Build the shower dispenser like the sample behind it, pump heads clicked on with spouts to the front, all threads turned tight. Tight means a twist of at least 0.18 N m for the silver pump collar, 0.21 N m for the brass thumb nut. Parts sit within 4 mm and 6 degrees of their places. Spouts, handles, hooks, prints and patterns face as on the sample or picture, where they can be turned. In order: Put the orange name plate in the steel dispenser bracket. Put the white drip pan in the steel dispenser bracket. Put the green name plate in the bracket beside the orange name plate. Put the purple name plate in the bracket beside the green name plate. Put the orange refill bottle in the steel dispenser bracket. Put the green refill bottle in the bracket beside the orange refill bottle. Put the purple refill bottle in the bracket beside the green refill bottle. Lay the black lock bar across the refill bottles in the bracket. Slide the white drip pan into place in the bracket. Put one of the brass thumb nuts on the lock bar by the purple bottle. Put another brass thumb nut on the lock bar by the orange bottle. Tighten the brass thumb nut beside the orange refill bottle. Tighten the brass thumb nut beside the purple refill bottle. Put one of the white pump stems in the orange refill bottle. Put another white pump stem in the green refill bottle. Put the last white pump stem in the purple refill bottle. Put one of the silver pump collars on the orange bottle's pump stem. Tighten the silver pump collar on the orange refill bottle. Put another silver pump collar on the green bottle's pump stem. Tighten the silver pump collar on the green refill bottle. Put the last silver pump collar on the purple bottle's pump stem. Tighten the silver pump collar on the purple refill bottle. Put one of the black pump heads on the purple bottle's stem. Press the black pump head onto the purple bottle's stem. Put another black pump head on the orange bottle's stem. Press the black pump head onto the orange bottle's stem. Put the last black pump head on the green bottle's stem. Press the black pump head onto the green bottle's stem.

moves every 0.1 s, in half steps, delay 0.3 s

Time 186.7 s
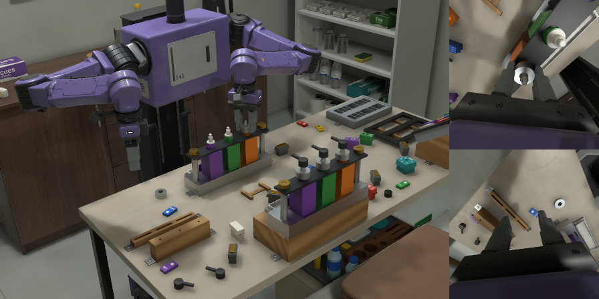C527 R430679582500600500486500599050e358640621 L507690650501600500413501549034e561655711

hold
L500500502500500500500
L500502502500480500513e500500500
L500502502500438500500
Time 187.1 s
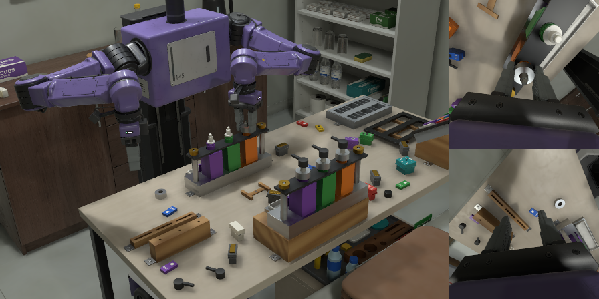C527 R430679582500600500486500599050e358639621 L507690650500600500416500554034e560656711

L500500500500398500500e510468502
L500498498500376500500
L500498500500370500500e512450502
L500498500500368500500e510450502
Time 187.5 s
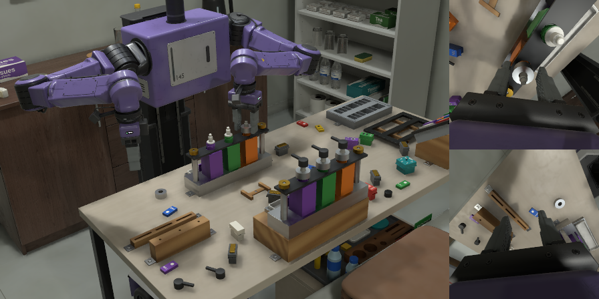C527 R430679582500600500486500599050e358640621 L507691650500600500410500543047e561655711

L500500500500368502500
L500500500500368502500e504454501
L500500500500368500500
L500498500500368500500e500454500
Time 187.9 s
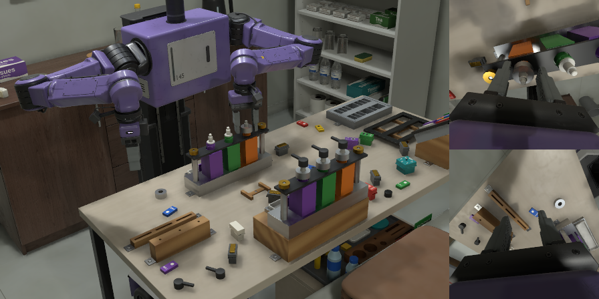C527 R430679582500600500486500599050e358639621 L507691650500600500405500469047e563647711

L500500500500368500500
L500500500500368500500e501454504
L500498500500368500500
L500498502500368500500e496452501
